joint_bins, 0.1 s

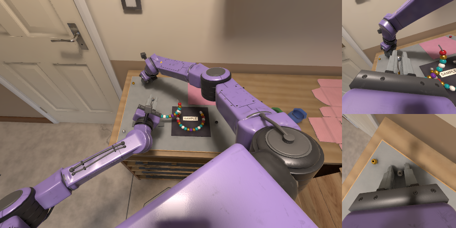R joints 69 26 91 42 66 48 -3, 738 -265 828, 49 9 -87, 18 -98 0, 30. L joints 55 12 86 97 -44 55 50, 492 -190 967, 74 -65 -15, -65 -64 -41, 13. Torso joints 803. Base. Head -32 58. Camera 108 -37 1504, 44 -28 -85, -54 -84 0

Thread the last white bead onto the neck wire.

128 128 128 128 128 128 128 1 128 128 128 128 128 128 128 0 128 128 128 128 128 128
